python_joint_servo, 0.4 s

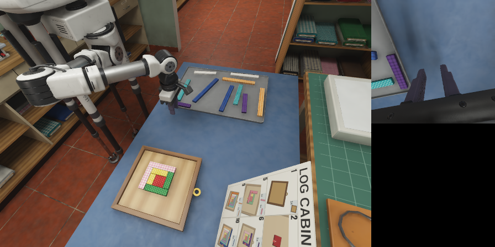R joints 71 105 -86 134 -77 82 49, 580 -19 83, 0 -1 -100, 23 -97 1, 28. Torso joints 591. Base. Camera 958 -429 638, -40 50 -77, 84 54 -9
arm.servo_j([1.247, 1.835, -1.506, 2.341, -1.338, 1.439, 0.856])
arm.gripper.move(0.028)
torso.move(0.591)
base.move(0.000, 0.000, 0.000)

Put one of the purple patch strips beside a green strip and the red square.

arm.servo_j([1.032, 1.861, -1.521, 2.425, -1.339, 1.393, 1.160])
